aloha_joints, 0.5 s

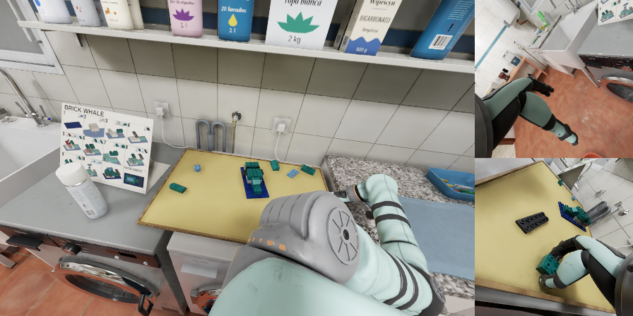R joints -48 18 77 85 124 -106 -46, -113 -615 875, 0 0 -100, 100 -8 0, 35, tips 12 15 104, 20 62 105, 6 62 105. L joints 76 54 -53 106 90 -105 96, 540 148 1095, 0 0 -100, -100 0 0, 81, tips 13 10 103, 18 -89 104, 3 -90 105. Torso joints 290. Base. Head -66 36. Camera 67 -81 1432, 28 -74 -61, -91 -41 7
[1.331, 0.950, -0.922, 1.851, 1.565, -1.833, 1.683, 1.00, 0.013, 0.010, 0.103, 0.018, -0.089, 0.104, 0.003, -0.090, 0.105, -0.844, 0.318, 1.351, 1.481, 2.164, -1.845, -0.799, 0.43, 0.012, 0.015, 0.104, 0.020, 0.062, 0.105, 0.006, 0.062, 0.105, 0.290, 0.000, 0.000, 0.000, -1.150, 0.629]

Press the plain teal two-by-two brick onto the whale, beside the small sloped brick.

[1.330, 0.950, -0.922, 1.852, 1.565, -1.832, 1.683, 1.00, 0.013, 0.010, 0.103, 0.018, -0.089, 0.104, 0.003, -0.090, 0.105, -0.868, 0.327, 1.347, 1.511, 2.191, -1.849, -0.770, 0.18, 0.013, 0.022, 0.104, 0.020, 0.057, 0.105, 0.006, 0.057, 0.104, 0.290, 0.000, 0.000, 0.000, -1.150, 0.629]
